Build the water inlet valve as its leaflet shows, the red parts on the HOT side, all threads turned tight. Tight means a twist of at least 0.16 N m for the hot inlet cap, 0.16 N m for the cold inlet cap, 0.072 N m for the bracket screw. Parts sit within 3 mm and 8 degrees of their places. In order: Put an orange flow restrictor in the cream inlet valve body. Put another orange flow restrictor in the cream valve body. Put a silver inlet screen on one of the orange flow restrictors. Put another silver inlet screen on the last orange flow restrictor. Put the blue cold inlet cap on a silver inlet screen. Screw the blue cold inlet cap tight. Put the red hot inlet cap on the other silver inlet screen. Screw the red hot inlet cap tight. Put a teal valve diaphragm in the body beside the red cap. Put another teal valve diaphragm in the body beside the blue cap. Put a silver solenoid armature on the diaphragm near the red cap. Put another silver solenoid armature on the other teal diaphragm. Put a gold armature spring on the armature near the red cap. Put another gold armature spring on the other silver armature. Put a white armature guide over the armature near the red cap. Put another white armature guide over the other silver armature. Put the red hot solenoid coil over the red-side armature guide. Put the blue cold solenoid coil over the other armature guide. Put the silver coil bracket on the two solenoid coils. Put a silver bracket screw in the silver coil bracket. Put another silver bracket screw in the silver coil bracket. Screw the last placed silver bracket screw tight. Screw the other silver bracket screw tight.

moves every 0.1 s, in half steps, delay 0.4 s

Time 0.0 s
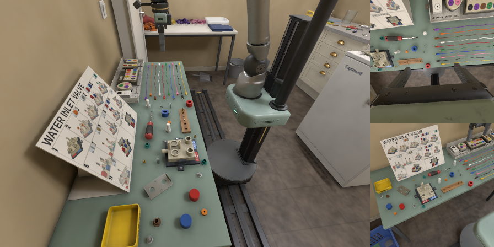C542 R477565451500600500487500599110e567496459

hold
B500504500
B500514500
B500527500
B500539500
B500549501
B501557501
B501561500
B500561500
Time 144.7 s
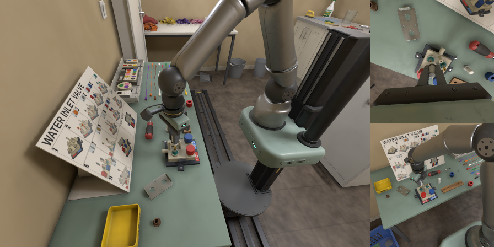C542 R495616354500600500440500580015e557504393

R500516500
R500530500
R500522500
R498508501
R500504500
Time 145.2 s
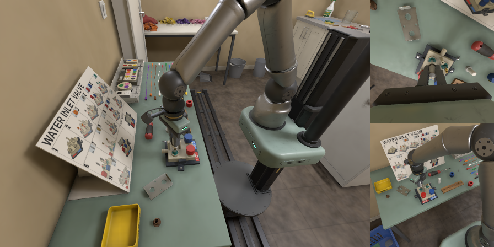C542 R495618354500600500440500580015e556504392

R500506500
R500504500
hold
hold
hold
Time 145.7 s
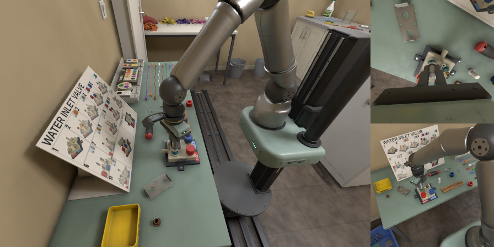C542 R495622354500600500440500580015e553506392

R500508500
R500514500
R500510500
R500504500
R500504500
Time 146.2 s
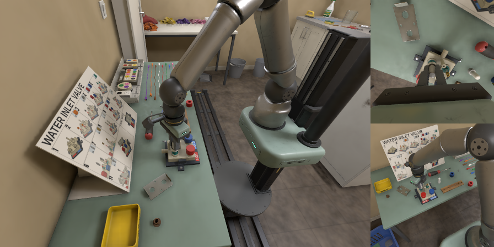C542 R495623354500600500440500580015e553506391

R500508500
hold
hold
R500504500500500500505
hold
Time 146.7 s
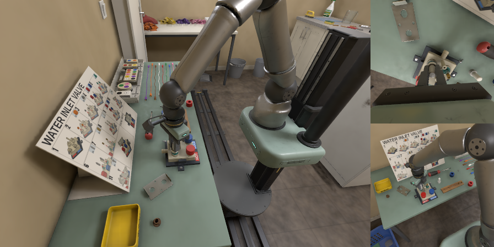C542 R495625354501600500440500580015e552507391

hold
hold
hold
R501502502
R501506502
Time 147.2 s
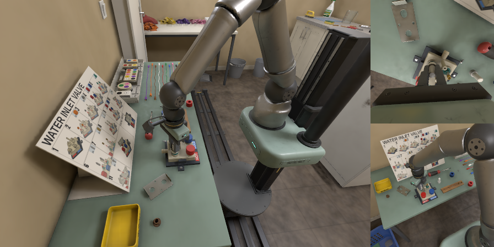C542 R495626354501600500440500580015e552507391

hold
R500504500
R500506500
R500508500
hold
hold
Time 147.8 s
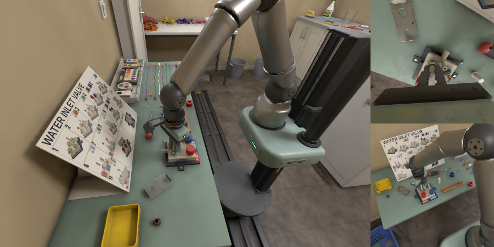C542 R495627354501600500440500580015e551507391

hold
R500500500500500500510
R500500500500500500505
hold
hold
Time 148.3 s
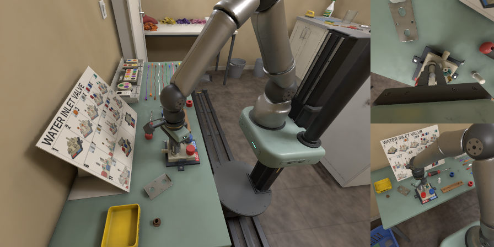C542 R495628354501600500440500580015e551508391

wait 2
R500486500
R500468500
R501444502
R499428506
R493428526
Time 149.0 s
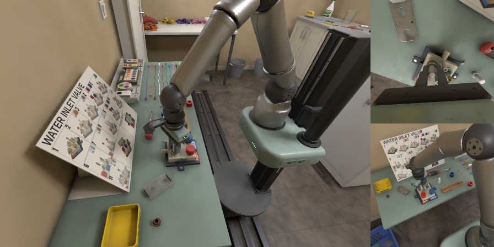C542 R495628354501600500440500580020e551508391

R485442551
R479468576
R477490589
R476500594
R476504594
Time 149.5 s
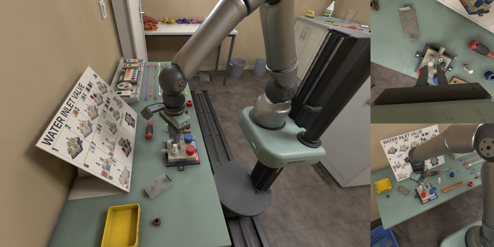C542 R495614355500600500440500580020e559503394

R478518584
R481536572
R487552547
R495560525e466518515
R498554510501500502500
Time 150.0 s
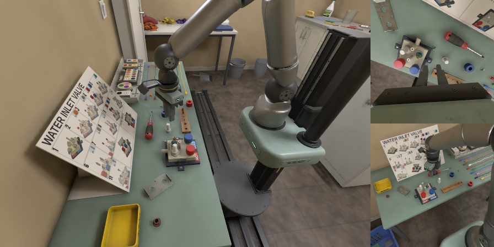C542 R489609380501600500440501580020e561501402

R499544506
R500532500
R500522500
R500510500
hold
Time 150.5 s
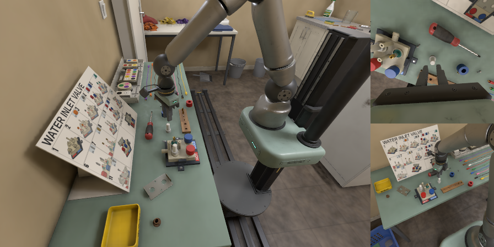C542 R486622392500600500440500580020e553505407

hold
R500500500
R500500500500500500512
hold
hold
hold
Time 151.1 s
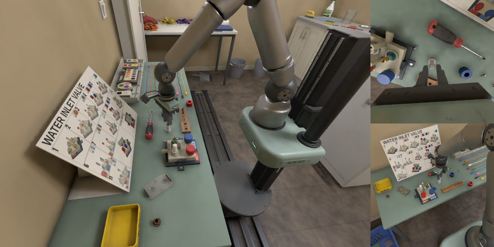C542 R486627392500600500440500580020e550507407

R500502500
R500512500
R499526498
R499534498
R500536500
R501530502
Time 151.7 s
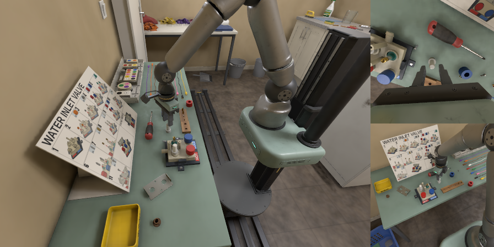C542 R486627392500600500440500580032e550507407

R500520500
R500510500
hold
hold
hold
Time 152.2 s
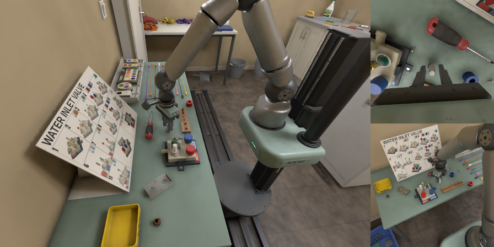C542 R485635392500600500440500580032e545510406

R500500500500500500480
hold
hold
hold
R500500500500500500495
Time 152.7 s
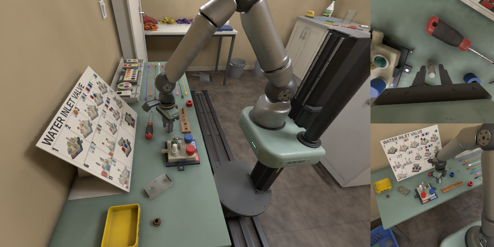C542 R485637392500600500440500580029e544511406

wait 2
R500484500
R500466497
R504444489
R506428479
R514424460
R520432442
R523452430
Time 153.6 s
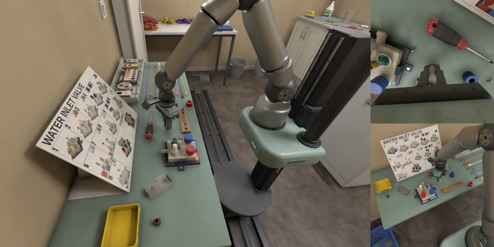C542 R485633392500600500440500580015e547509406

R523470427
R521488434
R517500445
R511512463
R506520479
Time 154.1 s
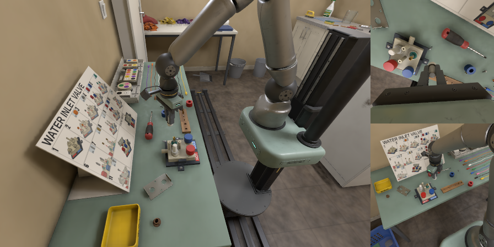C542 R489616381500600500440500580015e559502402

R504520492
R500514497
hold
R500502500
hold
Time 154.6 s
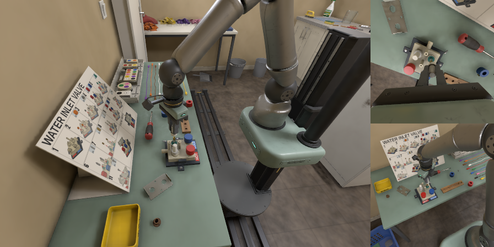C542 R494616366500600500440500580015e559502397

hold
R500516500
R500528500
R500522500
R500508500
R500504500
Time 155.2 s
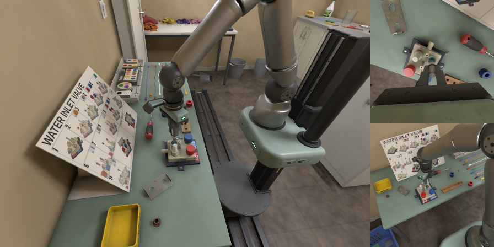C542 R494618366500600500440500580015e558503397

R500506500
hold
R500502500
hold
hold
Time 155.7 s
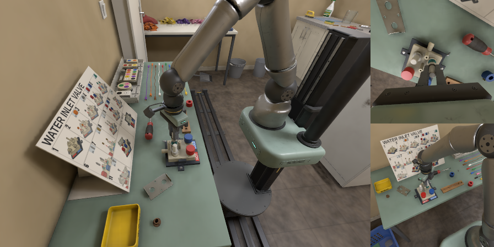C542 R494622366500600500440500580015e555504396

R500506500
R500514500
R500516500
R500510500
R500504500
hold
